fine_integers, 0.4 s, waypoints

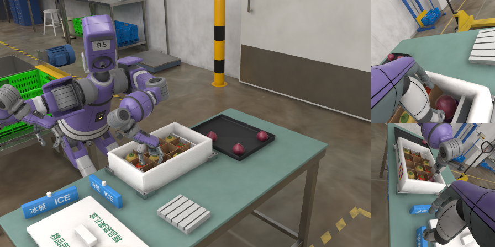R 359 -391 233, 0 1 -100, 62 78 0, 32, tips 15 23 124, 21 70 126, 4 70 126, -13 70 122. L 572 -94 100, 5 -1 -100, -62 -79 -2, 31, tips 14 -15 124, 15 -78 125, 6 -43 71, -10 -41 61. Base. Camera 1586 -831 905, -66 60 -46, 69 72 -4
35891,-39063,23296,-10350,-29637,-81,3219,1512,2291,12449,2137,6980,12578,396,7040,12559,-1310,7040,12183,57181,-9448,9959,-29617,10250,-738,3061,1447,-1499,12396,1491,-7837,12530,628,-4284,7069,-997,-4130,6138,0,0,0

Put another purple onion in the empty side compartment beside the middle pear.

35888,-39083,23284,-10351,-29637,-81,3235,1527,2290,12450,2134,6985,12576,399,7045,12556,-1307,7045,12180,57181,-9455,11341,-29609,10254,-735,3091,1428,-1519,12395,1448,-7770,12536,628,-4323,7379,-999,-4056,6501,20,-19,1
